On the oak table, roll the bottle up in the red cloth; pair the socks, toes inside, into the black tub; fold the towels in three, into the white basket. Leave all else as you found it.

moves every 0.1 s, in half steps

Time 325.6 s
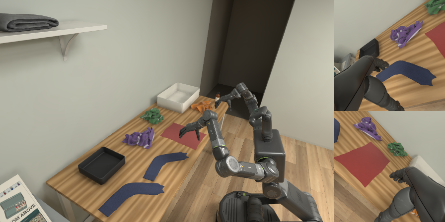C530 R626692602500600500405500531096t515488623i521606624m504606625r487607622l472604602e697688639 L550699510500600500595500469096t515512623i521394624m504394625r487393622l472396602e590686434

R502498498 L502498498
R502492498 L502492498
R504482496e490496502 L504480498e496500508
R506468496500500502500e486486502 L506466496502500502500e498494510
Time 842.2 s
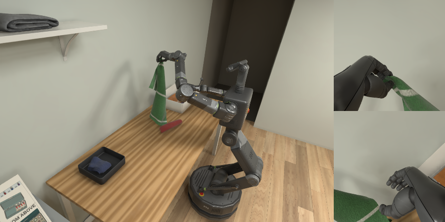C530 R546687692416500445445500584049t514515625i521578626m504579626r487580621l472581609e674708705 L493611643454577545555564447000t515453621i521443626m503446625r487451622l473449610e536634543

hold
hold
hold
hold
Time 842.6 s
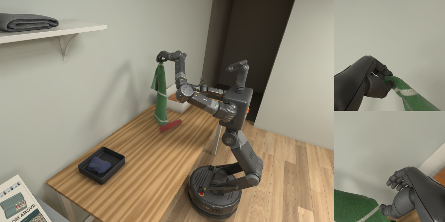C530 R546687692416500445445500584049t514515625i521578626m504579626r487580621l472581609e674708705 L493611643454577545555564447000t515453621i521443626m503446625r487451622l473449610e536634543

hold
hold
hold
hold
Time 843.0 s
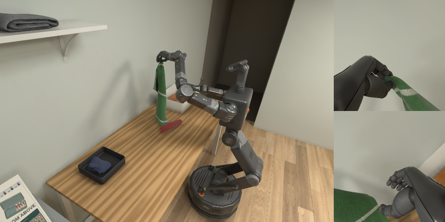C530 R546687692416500445445500584049t514515625i521578626m504579626r487580621l472581609e674708705 L493611643454577545555564447000t515453621i521443626m503446625r487451622l473449610e536634543

hold
hold
hold
hold
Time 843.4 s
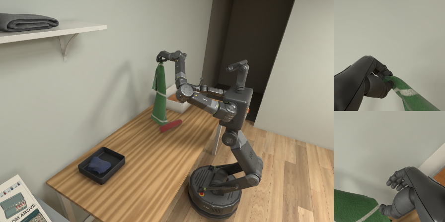C530 R546687692416500445445500584049t514515625i521578626m504579626r487580621l472581609e674708705 L493611643454577545555564447000t515453621i521443626m503446625r487451622l473449610e536634543

hold
hold
hold
hold
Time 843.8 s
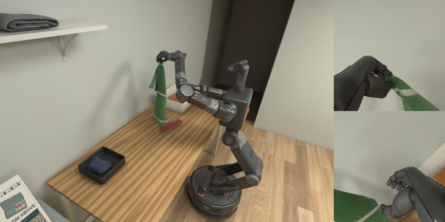C530 R546687692416500445445500584049t514515625i521578626m504579626r487580621l472581609e674708705 L493611643454577545555564447000t515453621i521443626m503446625r487451622l473449610e536634543

hold
hold
hold
hold
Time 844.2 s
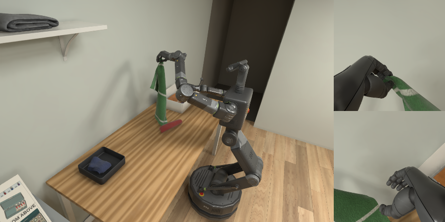C530 R546687692416500445445500584049t514515625i521578626m504579626r487580621l472581609e674708705 L493611643454577545555564447000t515453621i521443626m503446625r487451622l473449610e536634543

hold
hold
hold
hold
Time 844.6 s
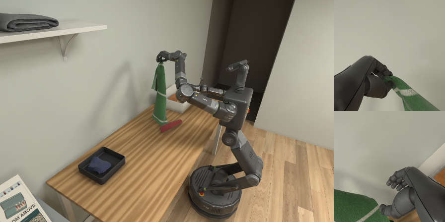C530 R546687692416500445445500584049t514515625i521578626m504579626r487580621l472581609e674708705 L493611643454577545555564447000t515453621i521443626m503446625r487451622l473449610e536634543

hold
hold
hold
hold
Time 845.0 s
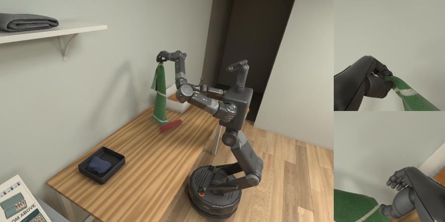C530 R546687692416500445445500584049t514515625i521578626m504579626r487580621l472581609e674708705 L493611643454577545555564447000t515453621i521443626m503446625r487451622l473449610e536634543

hold
hold
hold
hold
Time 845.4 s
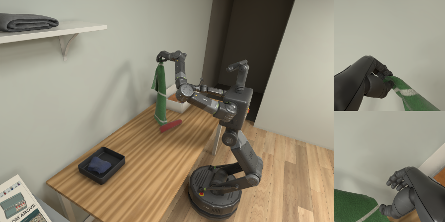C530 R546687692416500445445500584049t514515625i521578626m504579626r487580621l472581609e674708705 L493611643454577545555564447000t515453621i521443626m503446625r487451622l473449610e536634543

hold
hold
hold
hold
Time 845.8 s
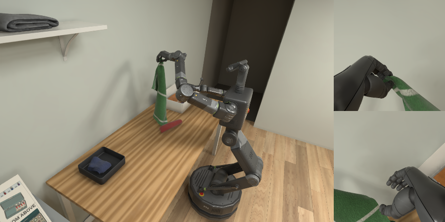C530 R546687692416500445445500584049t514515625i521578626m504579626r487580621l472581609e674708705 L493611643454577545555564447000t515453621i521443626m503446625r487451622l473449610e536634543

hold
hold
hold
hold
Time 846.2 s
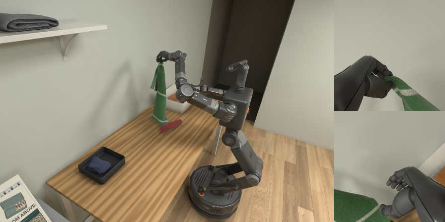C530 R546687692416500445445500584049t514515625i521578626m504579626r487580621l472581609e674708705 L493611643454577545555564447000t515453621i521443626m503446625r487451622l473449610e536634543

hold
hold
hold
hold
